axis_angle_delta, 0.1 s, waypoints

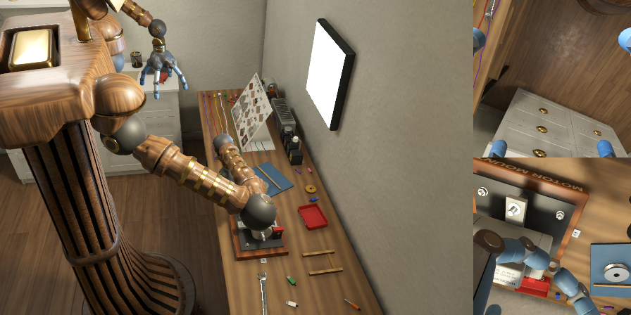R 505 -116 994, 24 -14 -96, 64 76 5, 13, tips 0 -17 162, 126 0 173, 0 16 162, -122 0 174. L 329 529 1215, 0 -1 -100, -49 -87 1, 195, tips 0 110 179, 110 0 179, 0 -110 179, -110 0 179. Base. Camera 71 -1170 2166, 28 71 -64, 94 -34 2

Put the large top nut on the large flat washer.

right position: -4.3 -5.7 1.0; rotation: -0.63 -0.60 -0.49 1.3; gripper: 0.0; thumb: 0.0 0.1 -0.1; index: 0.5 0.0 -0.4; middle: 0.0 -0.3 -0.2; ring: 0.0 0.0 0.0
left position: 0.0 0.0 0.0; rotation: 0.19 -0.07 0.98 0.5
base: -0.1 0.0 0.0
